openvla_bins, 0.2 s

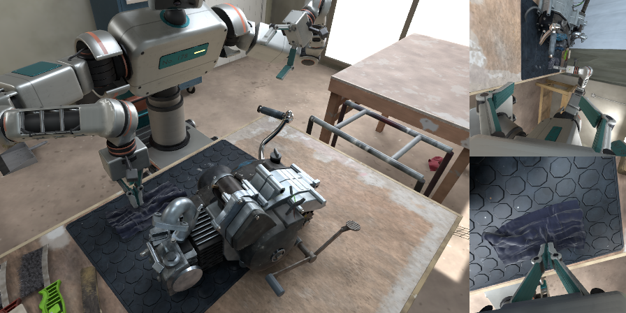R -268 119 835, -3 77 64, -78 38 -49, 2. L 117 -301 982, -60 78 -16, -42 -48 -77, 144. Camera 654, 3 -77 -64

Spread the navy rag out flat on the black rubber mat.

128 128 128 128 128 128 0 128 128 128 128 128 128 255
